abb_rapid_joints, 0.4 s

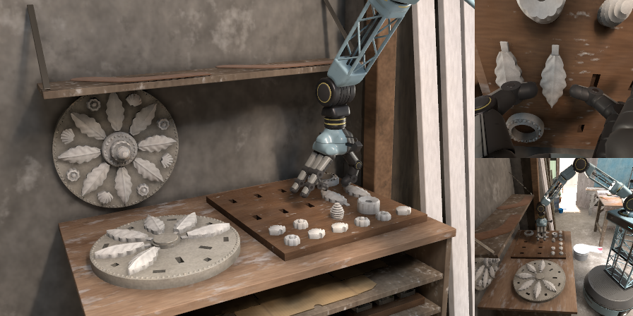R joints 40 55 13 88 -17 39 -84, 699 -380 60, 0 1 -100, 42 91 0, 48, tips 0 -37 159, 30 125 157, 0 35 161, -30 119 162. Torso joints 628. Base. Camera 36 867 541, 61 -75 -27, -78 -62 -5
MoveAbsJ [39.6,54.9,13.2,88.4,-16.9,39.1,-83.9], vmax, fine, tool0;
g_MoveTo 48.3;
Set_thumb [0.0,-37.0,158.8];
Set_index [30.3,124.6,156.9];
Set_middle [0.0,34.6,161.0];
Set_ring [-30.3,118.7,162.1];
Set_torso [627.9];
Set_base [0.0,0.0,0.0];

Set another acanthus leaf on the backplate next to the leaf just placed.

MoveAbsJ [39.2,55.1,12.6,88.3,-17.1,38.7,-83.3], vmax, fine, tool0;
g_MoveTo 48.4;
Set_thumb [0.0,-37.1,158.8];
Set_index [30.3,124.6,157.3];
Set_middle [0.0,34.9,161.1];
Set_ring [-30.3,124.3,156.5];
Set_base [0.1,0.0,0.0];
